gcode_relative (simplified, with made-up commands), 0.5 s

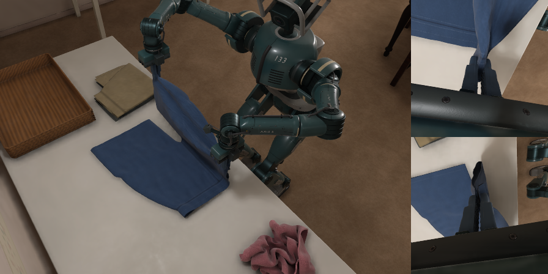R 519 -212 1026, 1 0 -100, -100 0 -1, 5. L 526 222 914, 0 0 -100, -100 0 0, 7. Base. Camera 1025 701 1886, -41 -49 -77, -78 62 2

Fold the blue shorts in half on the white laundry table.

T1 G91 G1 X48.9 Y-0.1 Z-6.5 A0.0 B0.0 C0.0 S6.6
T2 G91 G1 X22.3 Y-0.3 Z-3.5 A0.0 B0.0 C0.0 S6.5
